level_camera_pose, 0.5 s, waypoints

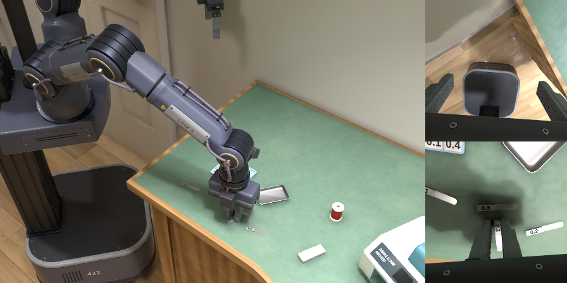R 37 914 716, 0 100 0, 89 0 -46, 12. L -12 717 1294, 0 100 0, 20 0 -98, 110. Camera 926, -1 68 73, 100 2 0
R509728429500600500589500454012 L497679574500600500520500402110

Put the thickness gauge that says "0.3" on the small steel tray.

R510727429500600500587500451000 L497679573
